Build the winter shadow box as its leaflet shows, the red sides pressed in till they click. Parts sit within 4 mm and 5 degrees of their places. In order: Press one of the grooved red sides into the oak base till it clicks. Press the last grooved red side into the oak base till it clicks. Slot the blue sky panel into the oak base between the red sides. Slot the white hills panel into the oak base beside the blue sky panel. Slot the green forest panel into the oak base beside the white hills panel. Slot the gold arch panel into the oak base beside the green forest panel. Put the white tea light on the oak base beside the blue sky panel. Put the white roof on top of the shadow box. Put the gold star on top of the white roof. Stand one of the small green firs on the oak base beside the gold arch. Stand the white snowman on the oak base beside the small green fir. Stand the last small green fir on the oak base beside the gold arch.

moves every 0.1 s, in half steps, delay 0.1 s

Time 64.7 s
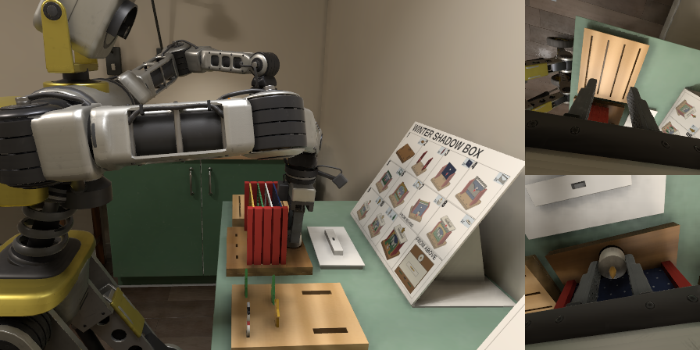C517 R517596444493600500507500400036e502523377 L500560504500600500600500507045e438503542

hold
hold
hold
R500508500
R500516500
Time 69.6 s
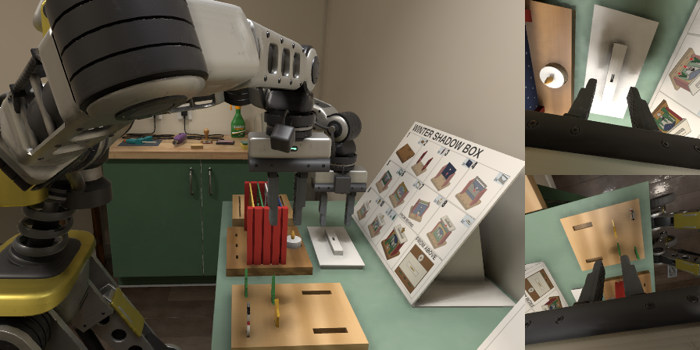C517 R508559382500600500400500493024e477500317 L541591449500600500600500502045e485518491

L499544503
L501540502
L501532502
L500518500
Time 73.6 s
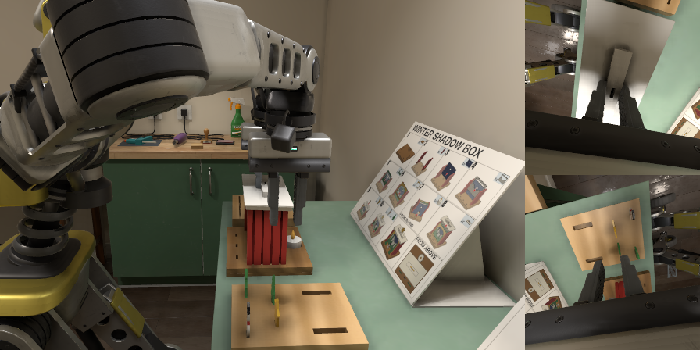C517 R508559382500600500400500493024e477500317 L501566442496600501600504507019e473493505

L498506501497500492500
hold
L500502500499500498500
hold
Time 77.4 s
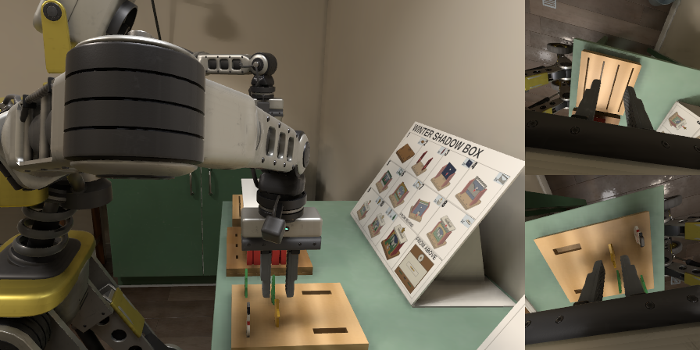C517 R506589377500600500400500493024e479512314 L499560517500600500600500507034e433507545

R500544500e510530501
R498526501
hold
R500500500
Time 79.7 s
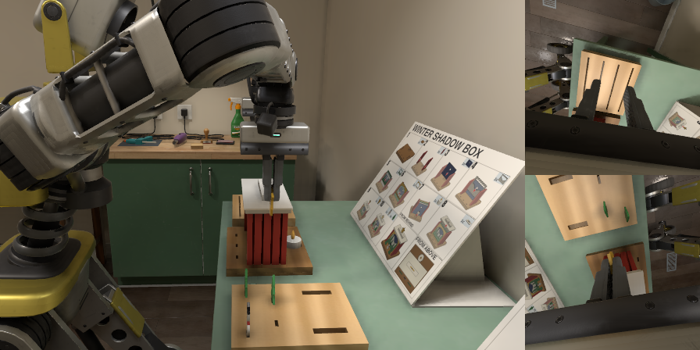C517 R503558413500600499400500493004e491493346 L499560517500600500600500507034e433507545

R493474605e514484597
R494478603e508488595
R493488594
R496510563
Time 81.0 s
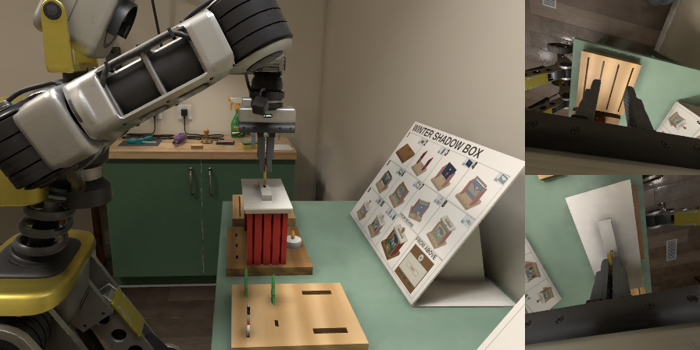C517 R501557443500600500400500493004e494493372 L499560517500600500600500507034e433507545

R500510500
hold
hold
R500504500
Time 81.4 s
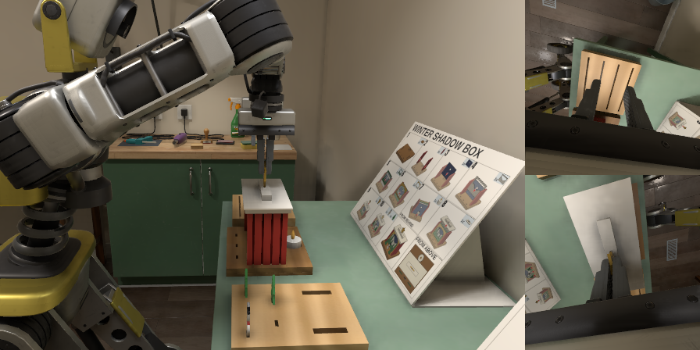C517 R501558443500600500400500493004e494493372 L499560517500600500600500507034e433507545

R500502500
R502502499
hold
R502504499
R500506500
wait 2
R500500500
R500492500
hold
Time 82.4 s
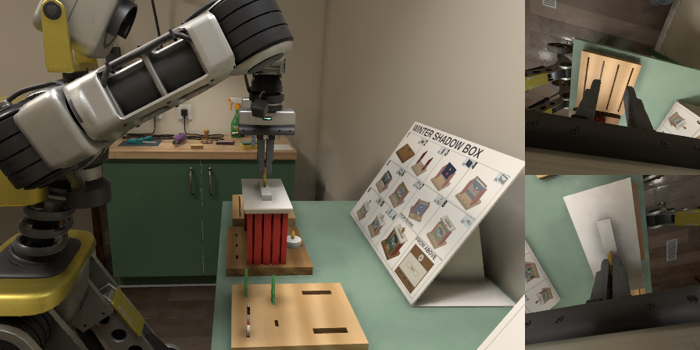C517 R501558443500600500400500493004e494493372 L499560517500600500600500507034e433507545

R500494500
hold
hold
hold
R500506500
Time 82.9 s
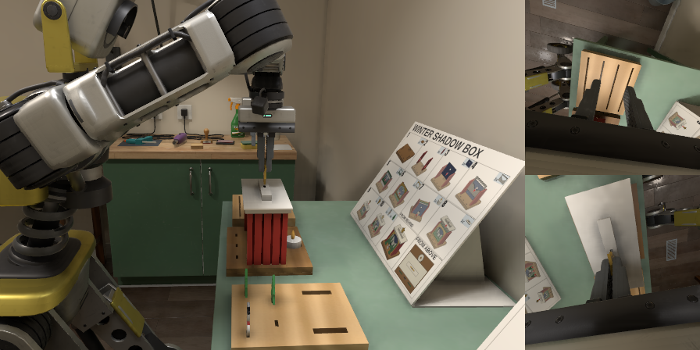C517 R501557443500600500400500493004e494493372 L499560517500600500600500507034e433507545

R500510500
R500510500
R500510500
hold
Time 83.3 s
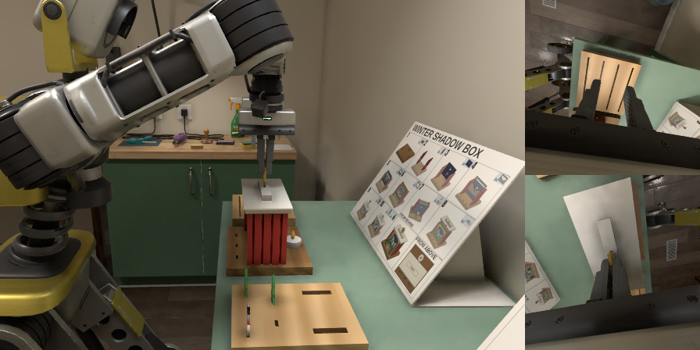C517 R501558443500600500400500493004e494494372 L499560517500600500600500507034e433507545

hold
R500506500
R500502500
hold
hold
R500504500
R500506500
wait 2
R500500500
R500494500
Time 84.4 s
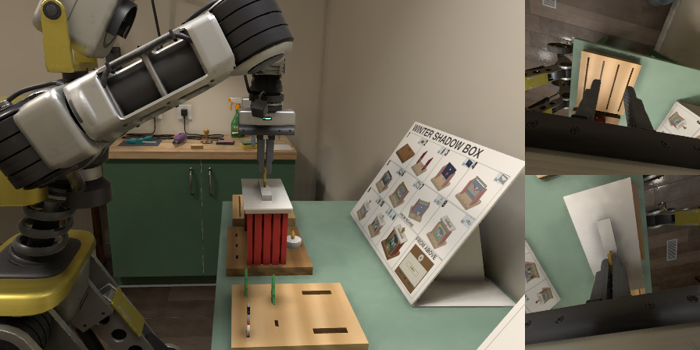C517 R501558443500600500400500493004e494494372 L499560517500600500600500507034e433507545

R500492500
R500494500
hold
hold
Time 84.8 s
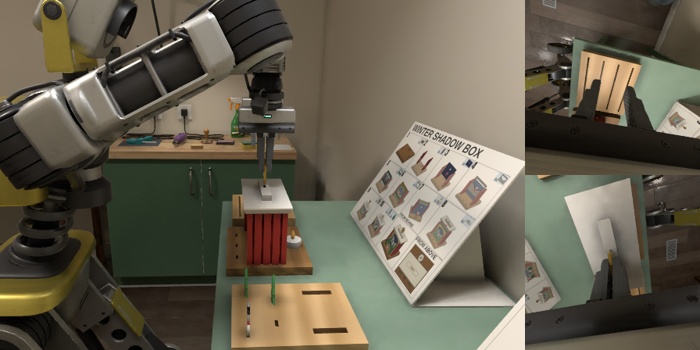C517 R501557443500600500400500493004e494493372 L499560517500600500600500507034e433507545

R500504500
R500508500
R500510500
R500510500
R500508500
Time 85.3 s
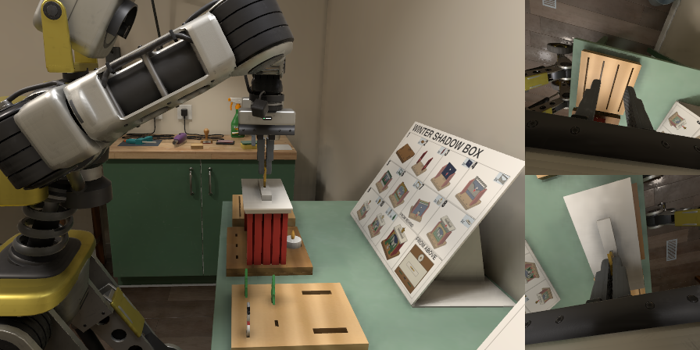C517 R501558443500600500400500493004e495494372 L499560517500600500600500507034e433507545

hold
hold
R500504500
R500502500
hold
R502502499
R502504499
R500506500
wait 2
R500500500
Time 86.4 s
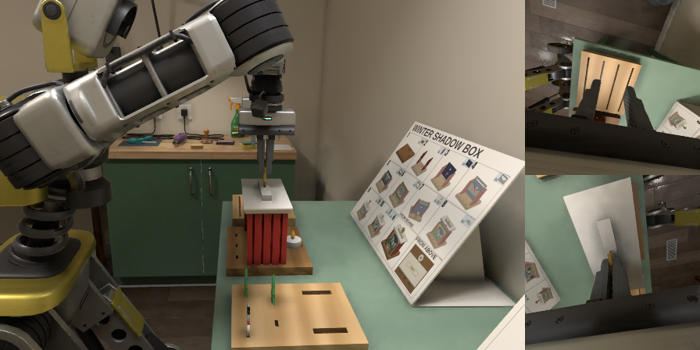C517 R501558443500600500400500493004e495494372 L499560517500600500600500507034e433507545

R500492500
hold
R500494500
hold
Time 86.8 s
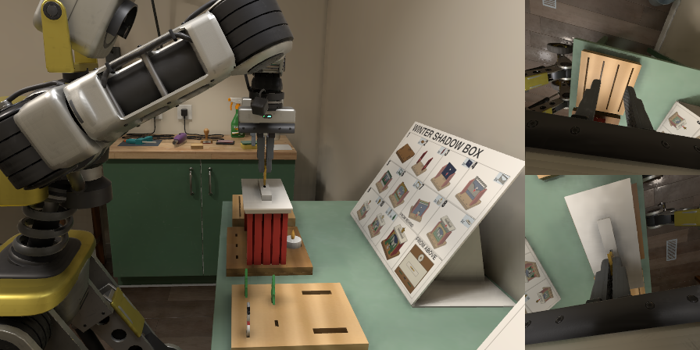C517 R501557443500600500400500493004e494493372 L499560517500600500600500507034e433507545

hold
hold
R500506500
R499510498
R501512497
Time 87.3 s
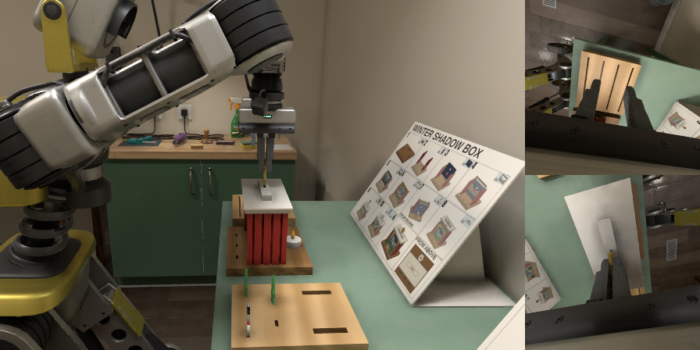C517 R501558443500600500400500493004e495494372 L499560517500600500600500507034e433507545

R502510499
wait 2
R502506499
R502502499
hold
R503502498
hold
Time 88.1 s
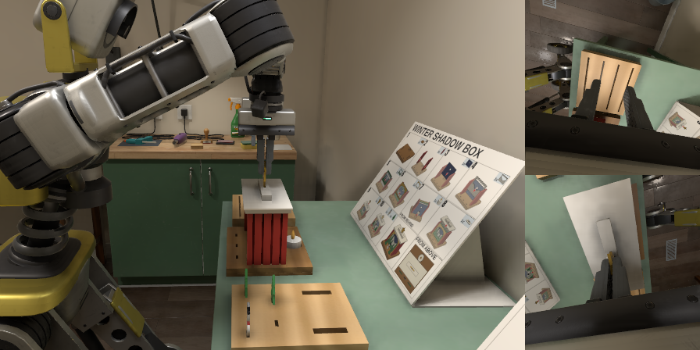C517 R501558443500600500400500493004e495494372 L499560517500600500600500507034e433507545

R503502498
R502504499
R500504500
R499504498
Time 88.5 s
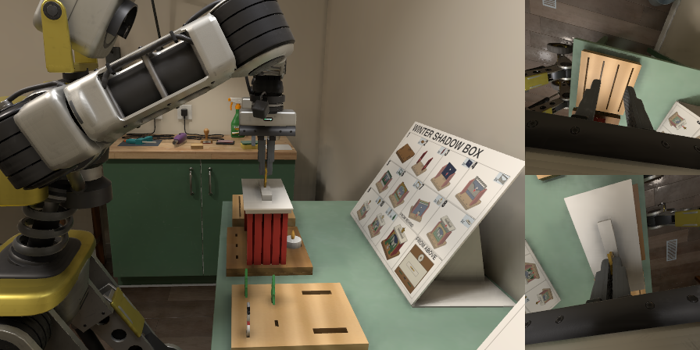C517 R501559443500600500400500493004e495494371 L499560517500600500600500507034e433507545

hold
hold
hold
R499510503
R499518503
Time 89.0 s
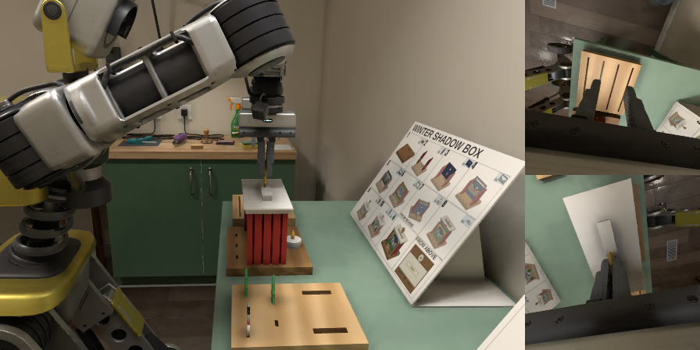C517 R501559442500600500400500493004e495495372 L499560517500600500600500507034e433507545

R499514503
hold
hold
R498502501500500500516
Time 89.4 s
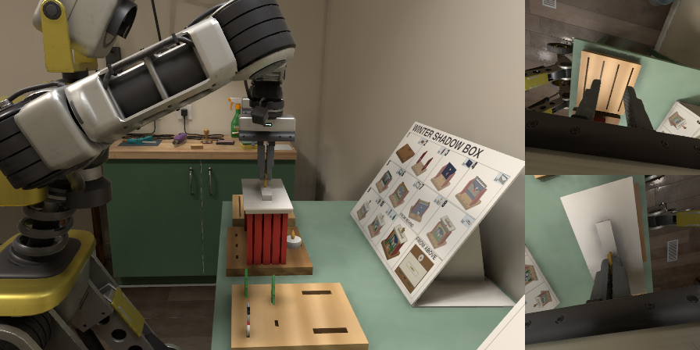C517 R501561443500600500400500493004e495495372 L499560517500600500600500507034e433507545

hold
hold
R500500500
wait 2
R500484500e493488500
R500468500
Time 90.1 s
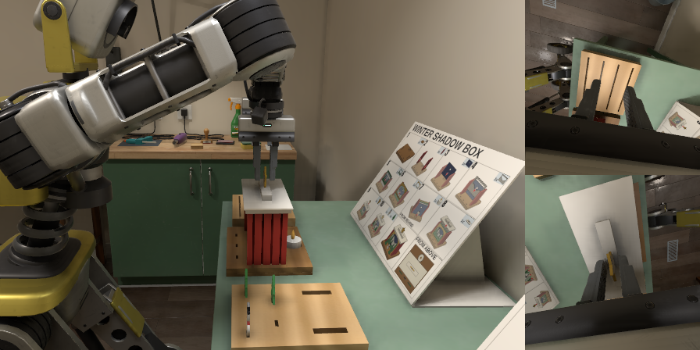C517 R501561443500600500400500493020e495494372 L499560517500600500600500507034e433507545

R500454500
R500448500
R500452500
R500462500
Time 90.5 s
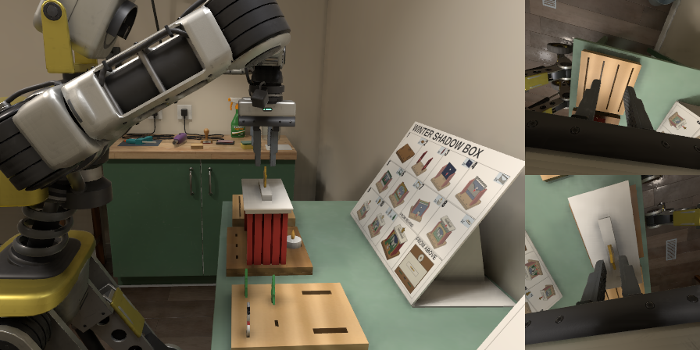C517 R501551443500600500400500493020e492490371 L499560517500600500600500507034e433507545

R500480500
hold
R500500500
hold
B499500500
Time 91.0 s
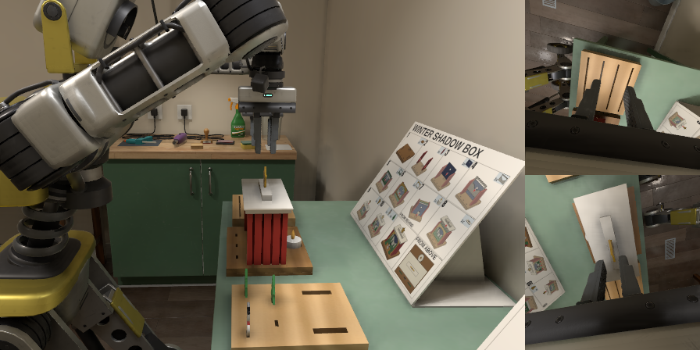C517 R501547443500600500400500493020e492489371 L499560517500600500600500507034e433507545

B491500500
B475500500
B460500500
B453500500
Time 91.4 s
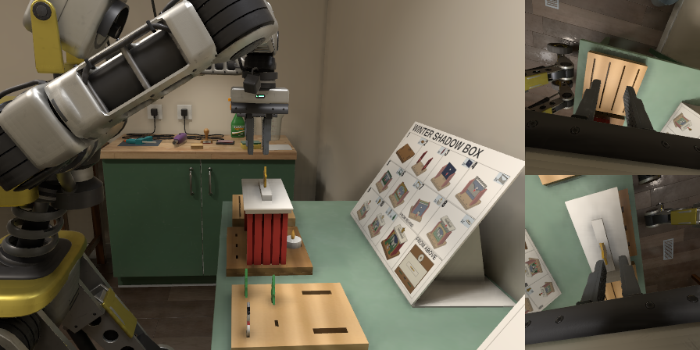C517 R492547442500600500400500493020e482489370 L490560516500600500600500507034e423507544

B454500500
R503500501 B464500500
B480500501
hold
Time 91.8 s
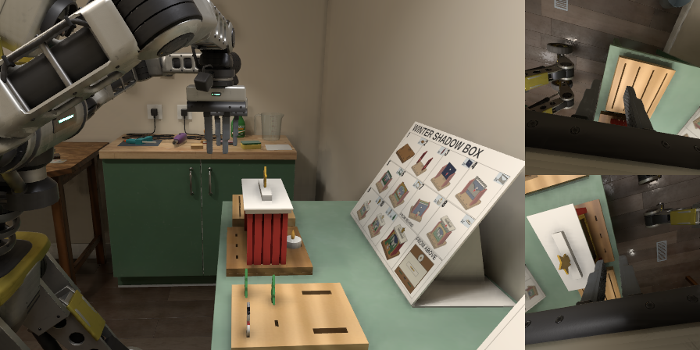C517 R475547439501600500400501493020e467489368 L473559514500600500600500507034e407507542

hold
hold
hold
hold
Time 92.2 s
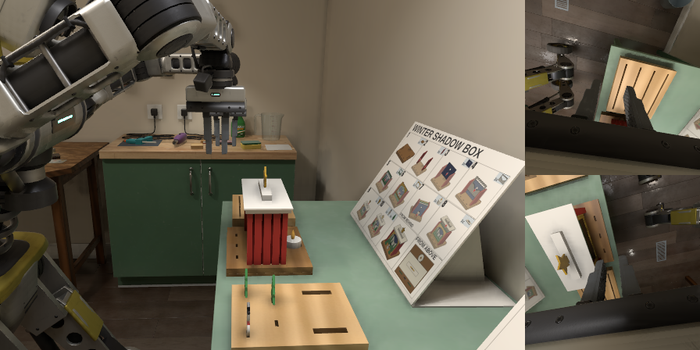C517 R476547439500600500400500493020e467489368 L474560514500600500600500507034e408507542

hold
R503504491499492498500
R507508481497484495500
R512514471493476493500
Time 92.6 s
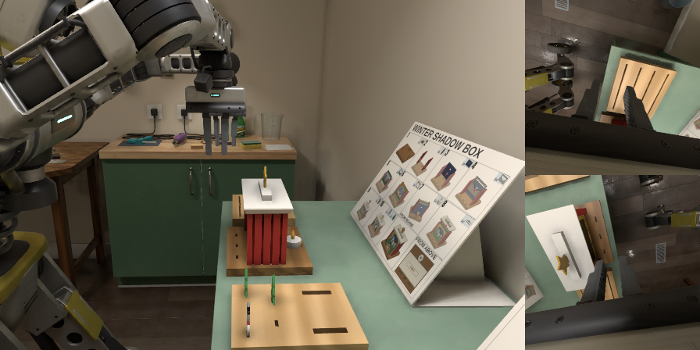C517 R477548438502600499401502487020e467490367 L474560514500600500600500507034e408507542

R514518464492470491528
R515520461492468491500
R514520460492468491500
R514518460492468491500
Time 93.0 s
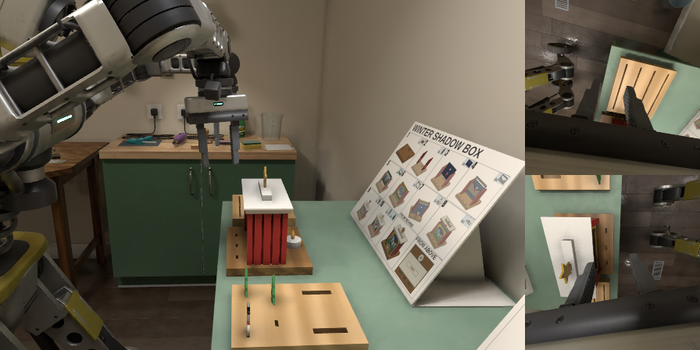C517 R480552429510599494407507464048e468491361 L474560514500600500600500507034e408507542

R515518461492466491500
R515520461492466491500
R515520461492468491500
R515518461491468489500
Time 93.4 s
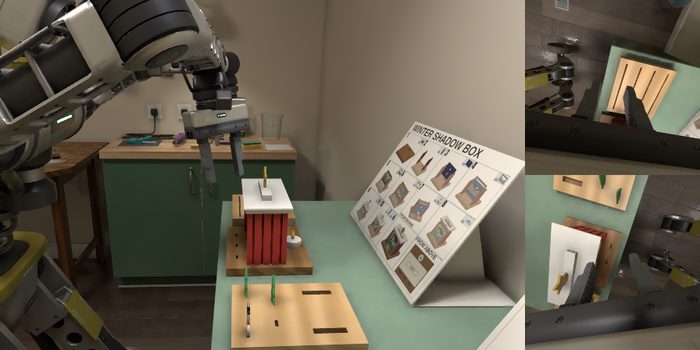C517 R483556421518598492420510441048e469493354 L474560514500600500600500507034e407507542

R516518463491466489500
R514518464492466491500e493502468
R514520464492468491500
R513518465492468491500
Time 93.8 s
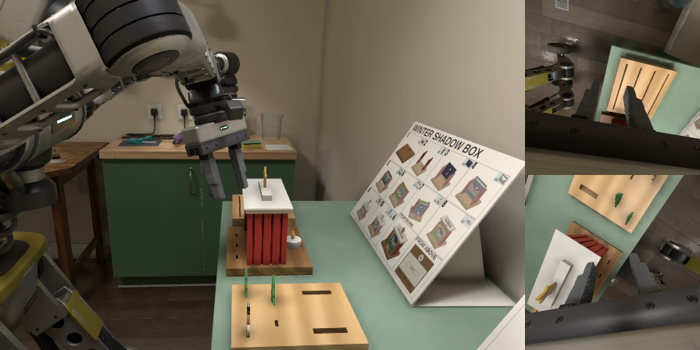C517 R487561412528596491439511422048e468494347 L474560514500600500600500507034e407507542

R514520467492468491500
R513520469492468491500
R511520473492468491500
R511520473491468489500
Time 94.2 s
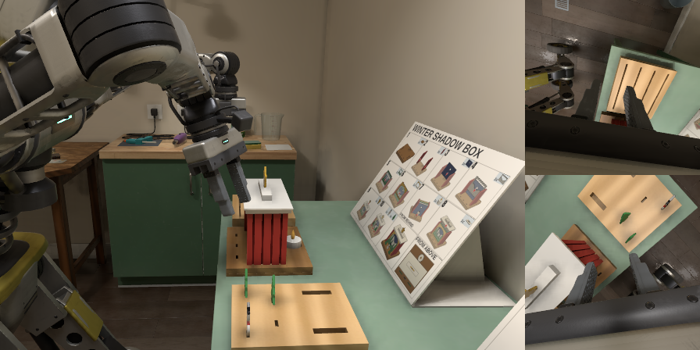C517 R490565406537593493461509408048e467496339 L474560514500600500600500507034e407507542

R511522476492466491500
R511526476492466491500
R512532475492468491500
R511550473492468491500e497522473
